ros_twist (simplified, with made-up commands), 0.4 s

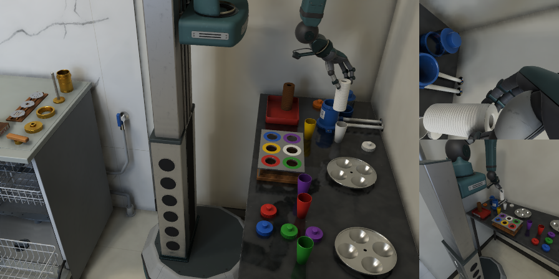R 502 68 1087, 39 -37 -84, 69 72 0, 37, tips 15 20 124, 22 72 125, 4 72 125. Camera 242 -1271 1766, -13 80 -58, 99 16 0

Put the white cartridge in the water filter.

twist: {linear: {x: -0.029, y: 0.163, z: -0.018}, angular: {x: -0.01, y: 0.00, z: 0.36}}
gripper: {position: 0.022}
thumb: {thumb_x: 0.000, thumb_y: 0.000, thumb_z: 0.000}
index: {index_x: 0.000, index_y: 0.000, index_z: 0.000}
middle: {middle_x: 0.000, middle_y: 0.000, middle_z: 0.000}
